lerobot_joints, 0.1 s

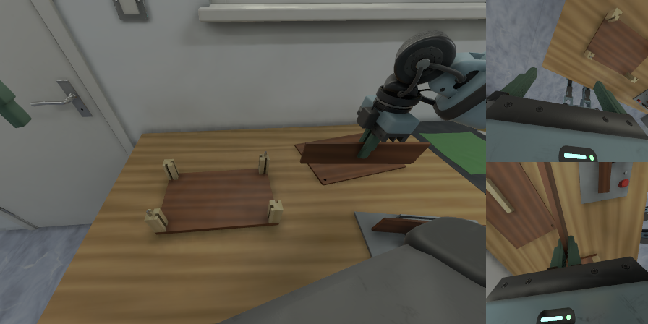R joints 119 78 -78 116 -82 104 -33, 406 -410 193, -1 0 -100, -95 32 1, 5. L joints 144 43 -80 94 -65 116 -121, 454 239 374, 0 0 -100, 0 -100 0, 110. Torso joints 417. Base. Head -18 45. Camera 186 -25 486, 67 -22 -71, -31 -95 0
{"right_j1.pos": 119.2, "right_j2.pos": 78.2, "right_j3.pos": -77.6, "right_j4.pos": 115.5, "right_j5.pos": -81.8, "right_j6.pos": 104.5, "right_j7.pos": -32.8, "right_grip.pos": 5, "left_j1.pos": 143.5, "left_j2.pos": 43.1, "left_j3.pos": -80.4, "left_j4.pos": 94.5, "left_j5.pos": -65.3, "left_j6.pos": 115.7, "left_j7.pos": -121.1, "left_grip.pos": 100, "t1.pos": 416.8, "forward.pos": 0.0, "left.pos": 0.0, "turn_left.pos": 0.0, "pan.pos": -18.0, "tilt.pos": 45.1}

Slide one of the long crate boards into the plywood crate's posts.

{"right_j1.pos": 120.5, "right_j2.pos": 69.5, "right_j3.pos": -78.9, "right_j4.pos": 111.1, "right_j5.pos": -82.2, "right_j6.pos": 104.5, "right_j7.pos": -29.1, "right_grip.pos": 0, "left_j1.pos": 143.6, "left_j2.pos": 43.1, "left_j3.pos": -80.4, "left_j4.pos": 94.5, "left_j5.pos": -65.3, "left_j6.pos": 115.7, "left_j7.pos": -121.1, "left_grip.pos": 100, "t1.pos": 416.8, "forward.pos": 0.1, "left.pos": 0.0, "turn_left.pos": 0.0, "pan.pos": -18.1, "tilt.pos": 45.1}
